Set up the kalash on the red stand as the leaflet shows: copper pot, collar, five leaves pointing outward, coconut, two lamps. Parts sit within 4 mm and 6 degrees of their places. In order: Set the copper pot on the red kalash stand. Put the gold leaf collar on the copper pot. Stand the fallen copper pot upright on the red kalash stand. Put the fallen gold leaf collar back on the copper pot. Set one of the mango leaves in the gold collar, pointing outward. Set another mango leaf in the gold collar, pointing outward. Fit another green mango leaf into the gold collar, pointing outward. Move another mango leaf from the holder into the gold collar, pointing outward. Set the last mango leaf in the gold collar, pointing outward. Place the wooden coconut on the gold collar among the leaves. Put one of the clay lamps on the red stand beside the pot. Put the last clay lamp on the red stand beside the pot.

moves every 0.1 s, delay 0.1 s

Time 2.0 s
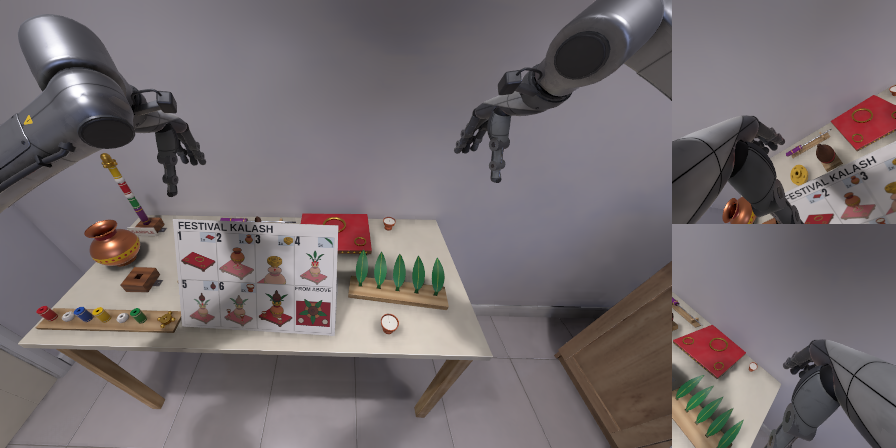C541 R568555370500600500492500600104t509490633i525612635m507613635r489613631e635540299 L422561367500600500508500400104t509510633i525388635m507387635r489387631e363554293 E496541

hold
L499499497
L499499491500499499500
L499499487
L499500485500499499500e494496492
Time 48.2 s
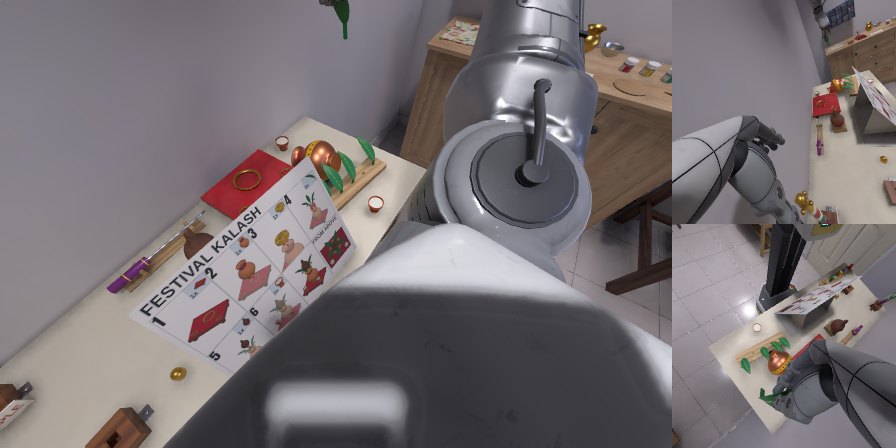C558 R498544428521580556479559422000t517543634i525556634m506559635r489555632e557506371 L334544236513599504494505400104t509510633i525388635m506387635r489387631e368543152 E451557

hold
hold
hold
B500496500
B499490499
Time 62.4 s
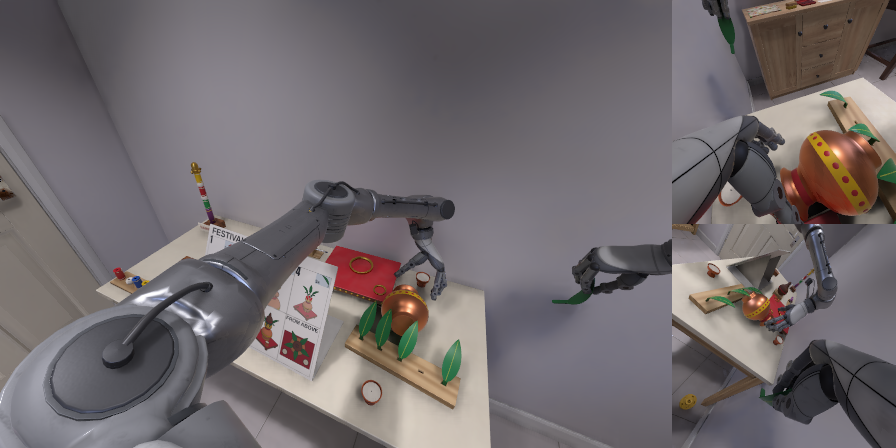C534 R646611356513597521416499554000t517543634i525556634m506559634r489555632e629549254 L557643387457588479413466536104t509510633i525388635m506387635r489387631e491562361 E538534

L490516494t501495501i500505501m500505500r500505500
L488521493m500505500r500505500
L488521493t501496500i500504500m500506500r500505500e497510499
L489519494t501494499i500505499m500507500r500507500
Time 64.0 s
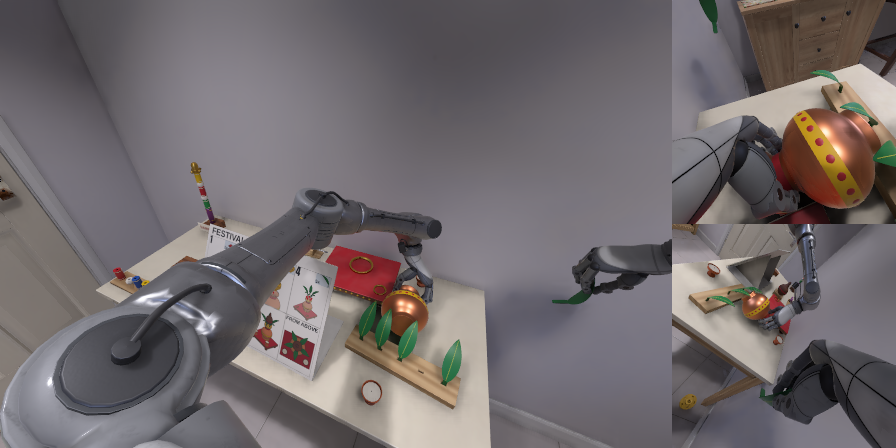C534 R646611356513597521416499554000t517543634i525556634m506559634r489555632e629549254 L551656384457588479413466536052t514480633i524413635m508410635r488411631e485567362 E538534

L508490505504500499500t504459486m498521495r500507499
L508487507506500498500t504458485r500507499
L506484508508500497500t504458485r500506499
L504481508510500496500t504458485r500505500
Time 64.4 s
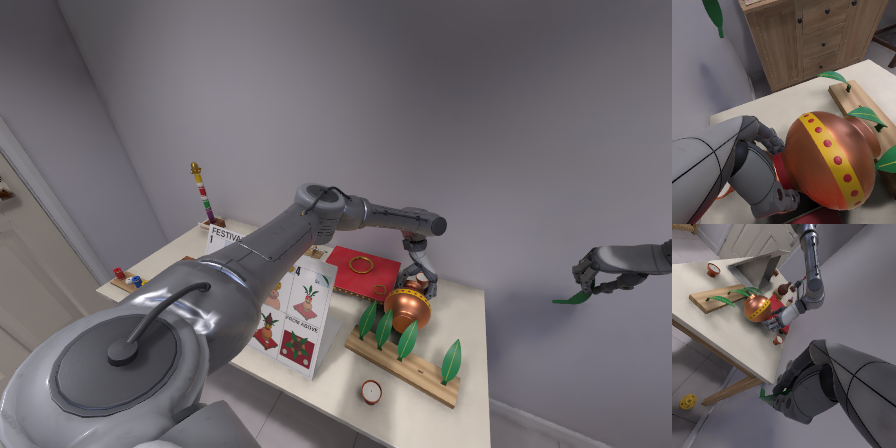C534 R646611356513597521416499554000t517543634i525556634m506559634r489555632e629549254 L555652387459590486412465533051t514480634i523414635m509411635r489419630e486564362 E538534

L502475508513500496500t503458486m497520496r500505500
L500469507516500496500t503459486r500503500e482470507
L498465506518500495500t503458485r500496501e480464507
L496464504519500494500t503458485e479464505
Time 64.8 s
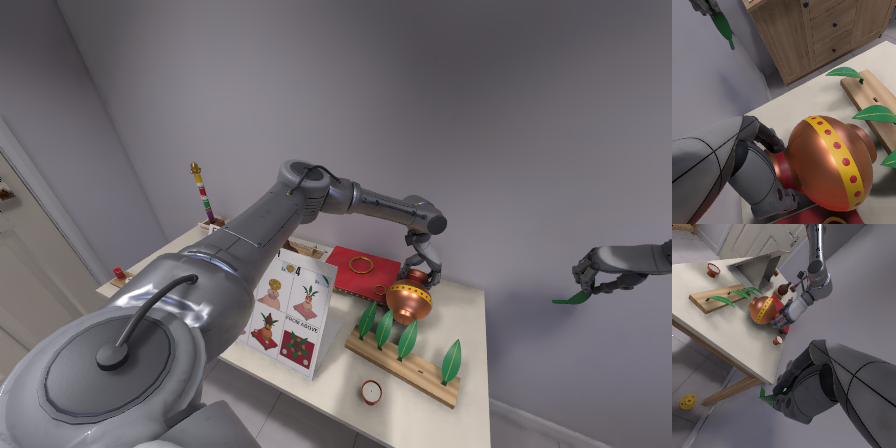C534 R646611356513597521416499554000t517543634i525556634m506559634r489555632e629549254 L556641392464593505410464525051t514480634i522414635m508412635r489425630e478554365 E538534

L494462502520501494500t503458485
L492460500522501493500t503458485r500502500
L493464498520501494500t503458485r500505499
L494472497515500496500t503458485m498519495r500504499
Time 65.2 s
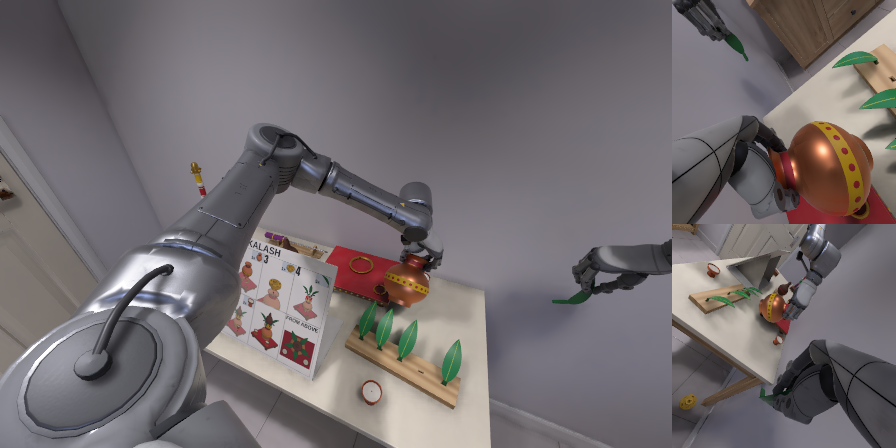C534 R646611356513597521416499554000t517543634i525556634m506559634r489555632e629549254 L554625394474590535407467514051t514480634i523414635m508412635r489421631e466537367 E538534

L497484499508500498500t503458485i501527494r500497500
L499494499503500499500t502458485
Lt502458485
Lt502458485i500526495r500504499
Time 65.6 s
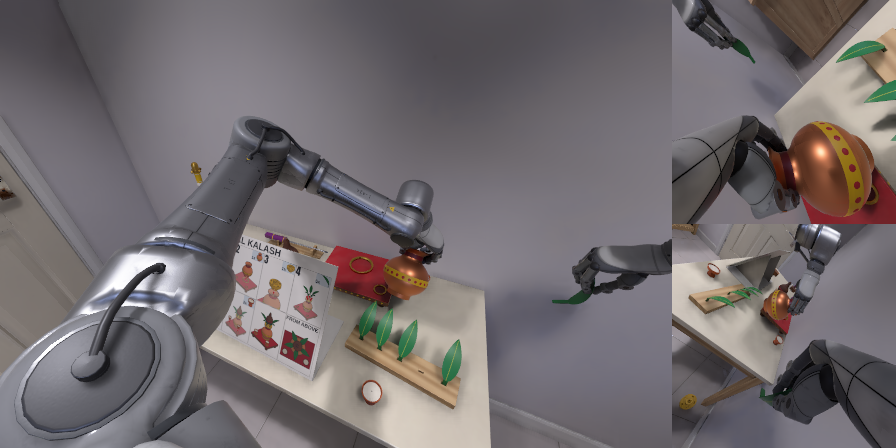C534 R646611356513597521416499554000t517543634i525556634m506559634r489555632e629549255 L553620395476586545405469510051t514480634i524414635m508412635r489420631e460534367 E538534

Lt502458485r500506499
L497495501501496499500t502458485
L493492505504490497500t502458486r500496501
L488489510508482495500t502458486m497520495
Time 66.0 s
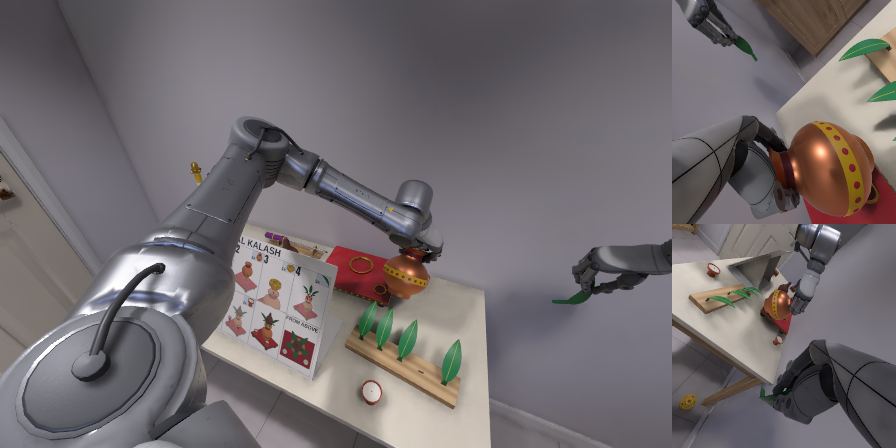C534 R646611356513597521416499554000t517543634i525556634m506559634r489555632e629549255 L552619396475586545405470505051t514480634i524414635m508412635r489425630e459534367 E538534

L485487513511477494500t502458486
L483487515514474495500t502458486r500502500e499508501
L482488517515472496500t502458485r500505499e506507501
L480492518516472498500t502458485r500504499e512509501
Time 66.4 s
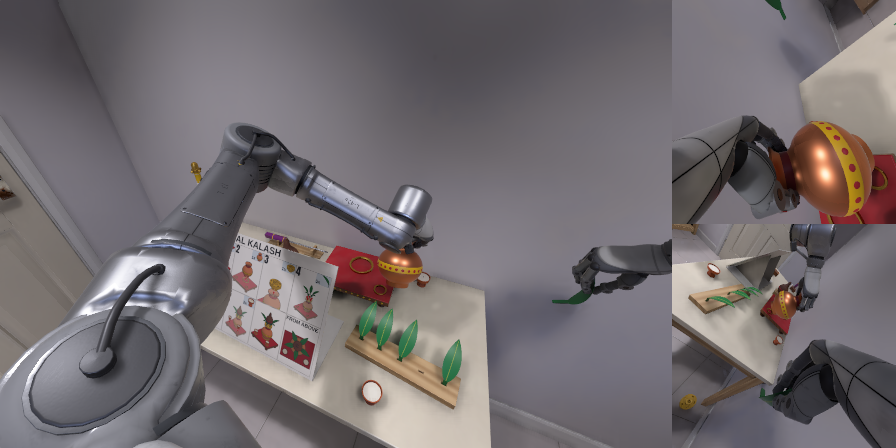C534 R646611356513597521416499554000t517543634i525556634m506559634r489555632e629549254 L546614402465580550408480467051t514480634i524414635m508412635r489421631e456537367 E538534

L477496520516472501500t502458486r500497500e517511501
L472502523516472503500t502458486e522512500
Re496501506 L469506525516472504500t502458486r500496501
L468509525515473506500t502458486i501526495r500504500
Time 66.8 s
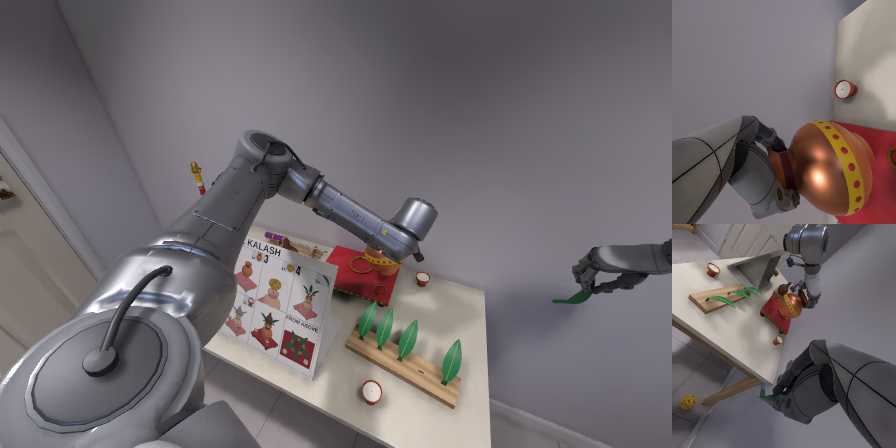C534 R646610356513597521416499554000t517543634i525556634m506559634r489555632e629549255 L534613412444568548430493429051t514480634i524414635m508412636r489420631e460540368 E538534

L469509524514474508500t502458486r500506499
L476512517510480507500t502458486r500503499
L486513510506488505500t502458485i500525495r500496501
L493509503503495503500t502458485
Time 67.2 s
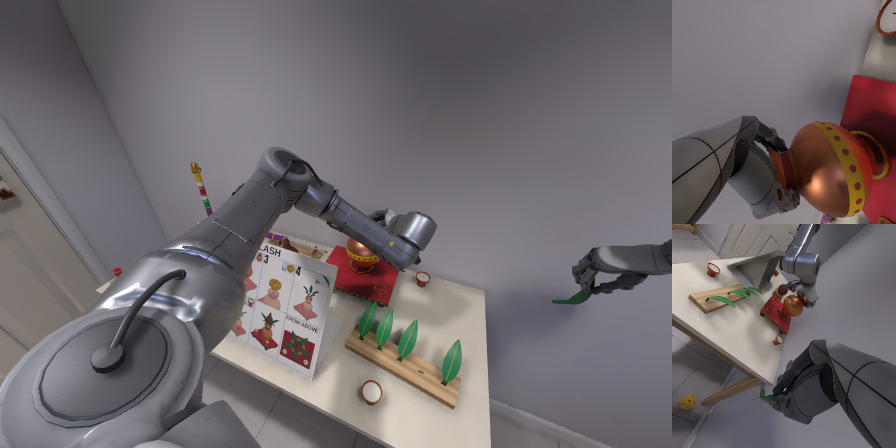C534 R646611356513597521416499554000t517543634i525556634m506559634r489555632e629549254 L521618421425555536458502409051t514480634i525414635m508412636r489424630e468548367 E538534

Lt502458485m497520494
L499498499t502458485r500501500
Lt502458485r500502499
Lt502458485
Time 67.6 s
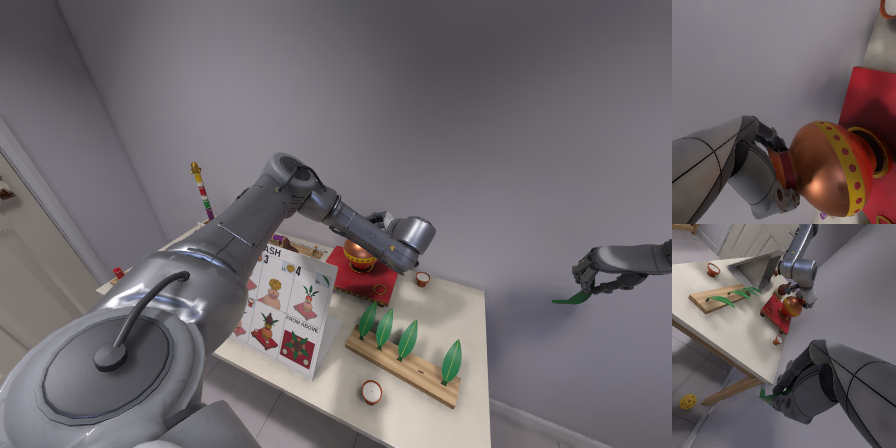C534 R646611356513597521416499554000t517543634i525556634m506559634r489555632e629549254 L520620422423553535460502408051t514480634i525414635m508412636r489421632e470551367 E538534

L500502499502500501500t502458485r500499500
L501506498503500503500t502458485r500499500
L500508498t502458485
L500508498501500501500t502458485r500502500
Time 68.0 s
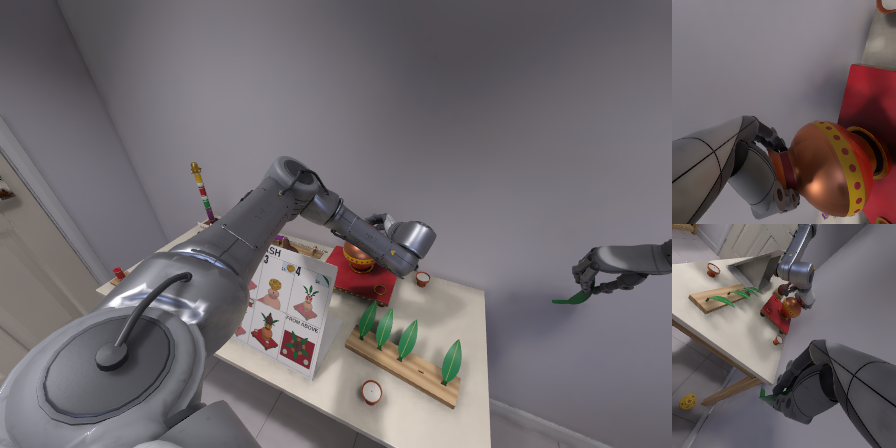C534 R646611356513597521416499554000t517543634i525556634m506559634r489555632e629549254 L520622422422550536460504408051t514480634i525414635m508412636r489421631e472553367 E538534

L500505499t502458485
Lt502458485r500501500
Lt502458485r500497500
Lt502458485
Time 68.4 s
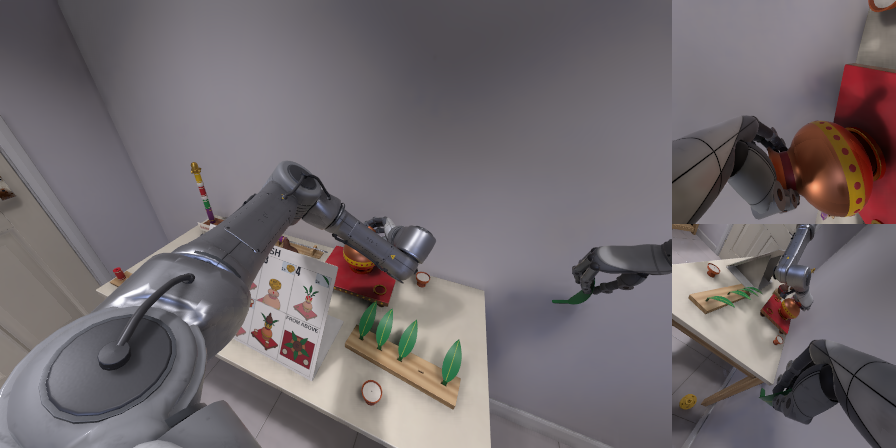C534 R646611356513597521416499554000t517543634i525556634m506559634r489555632e629549254 L520625422421550536460504408051t514480634i525414635m508412636r489422631e473555366 E538534

Lt502458485m496521494r500498500
Lt502458485r500505499
L499498498t502458485r500506499
Lt502458485r500504500
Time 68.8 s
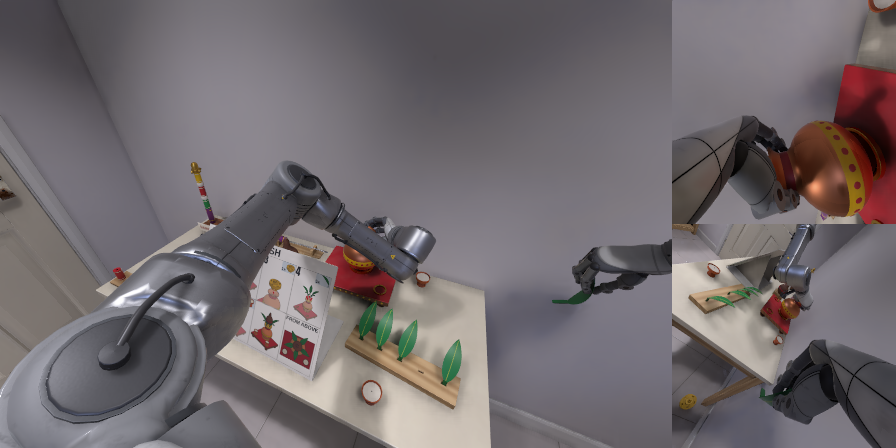C534 R646611356513597521416499554000t517543634i525556634m506559634r489555632e629549254 L520625422421550536460504408051t514480634i525414635m508412636r489422630e473555366 E538534

L500499498501500499500t502458485r500495501
L500500498t502458485
Lt500473494i500515498m498513497r500498500
Lt500495500i500503500m500502500r500504499
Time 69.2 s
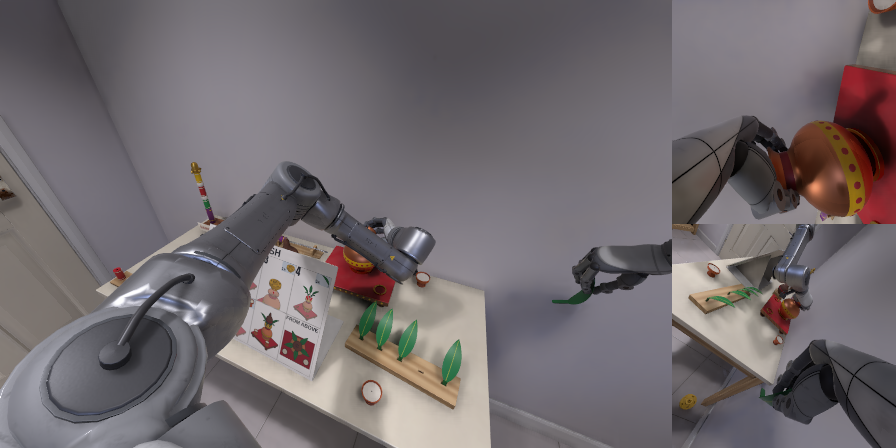C534 R646611356513597521416499554000t517543634i525556634m506559634r489555632e629549254 L520625422422550537460505408051t514480634i525414635m508412636r489420631e472555366 E538534

Lt500501500i500499500m500499500
Lr500502500
Lt500500499i500499500m499499500r500499500
Li500499500
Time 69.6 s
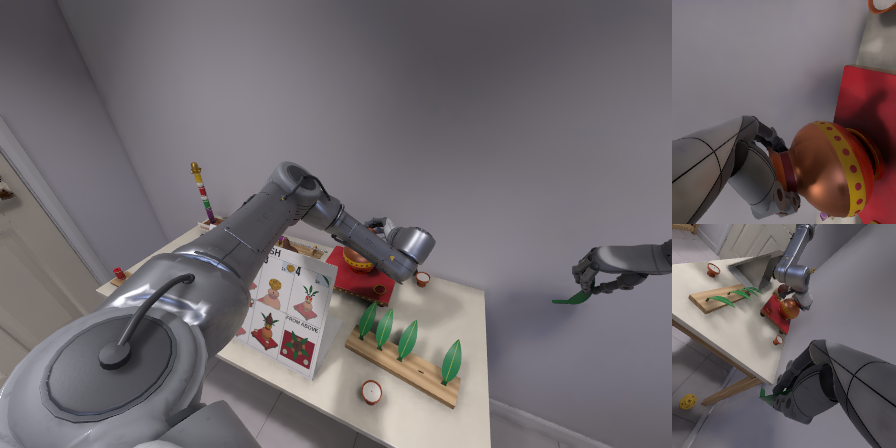C534 R646611356513597521416499554000t517543634i525556634m506559634r489555632e629549255 L520625422422550537460505408056t513483634i524412635m508409636r489424630e472555367 E538534

L500499498t499505500i500494500m499495500r500493500
L502498498t498511500i501490500m499491499r500485501
L505497498t498513500i501488500m498487499r500482501
L506496497t498511500i500490500m499488499r500484500
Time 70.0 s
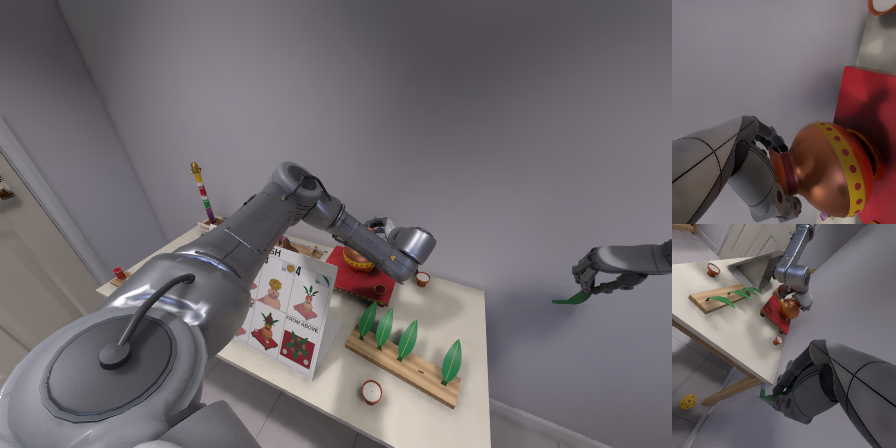C534 R646611356513597521416499554000t517543634i525556634m506559634r489555632e629549255 L521625421422550537460505408071t512490634i525404635m507403636r489413631e473556366 E538534

L507496497t499509500i500491500m500491500r500485500
L507495497t499509500i500491500m500492500r500488500
L507494496t498509500i500492500m500494500r500490500
L508493495t499507500i500495499r500493500
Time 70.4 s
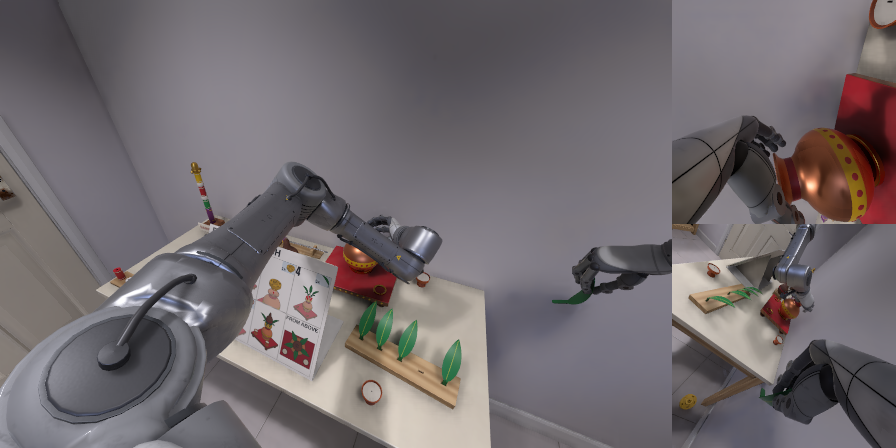C534 R646611356513597521416499554000t517543634i525556634m506559634r489555632e629549255 L524623420422550537460505408096t510503634i525391636m506390635r488394632e475555366 E538534

L509493495e512496497
L511491494e513496497
L514488492i500498499
L516485491m500501500
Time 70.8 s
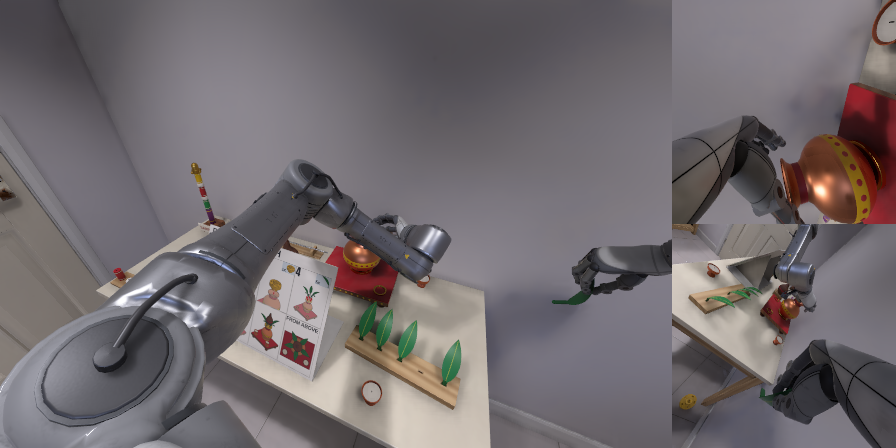C534 R646611356513597521416499554000t517543634i525556634m506559634r489555632e629549255 L529620418422550537460505408102t509508634i525392636m506387635r488389632e479554366 E538534

L514485492i500497499
L507492494m500502500
hold
hold
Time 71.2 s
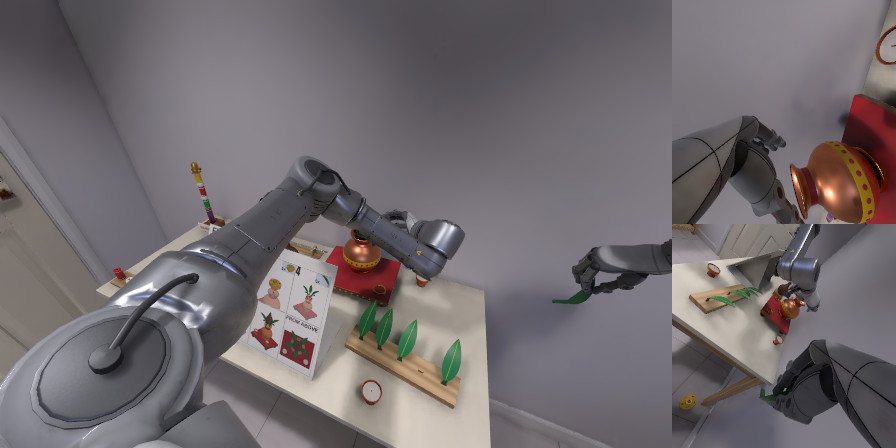C534 R646611356513597521416499554000t517543634i525556634m506559634r489555632e629549255 L534616416422550537460505408101t509508634i525393636m506389635r488389632e482552365 E538534

L504498487498506496500
L509497471496513492500
L513497457494521488500e474489506
L515497447492526485500e468489506
